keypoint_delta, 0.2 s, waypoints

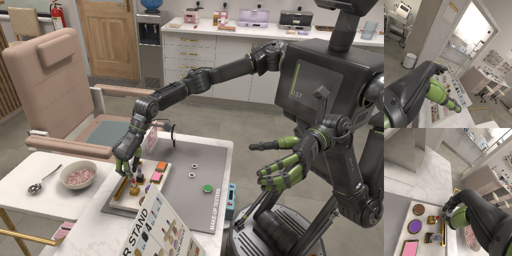R -194 600 625, -5 100 -5, -53 -7 -85, 9, tips 15 33 124, 23 55 125, 5 59 125, -10 43 56, -22 41 51. L 151 359 415, -96 29 2, 7 17 98, 96, tips 15 12 123, 21 -106 124, 4 -106 125, -13 -107 122, -28 -104 102. Base. Camera 738, 1 56 83, 100 -2 0

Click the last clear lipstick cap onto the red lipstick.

R502500500493499493502500508t501522492i498491497m500487494r500500500l501499501 L500500500 B500500500
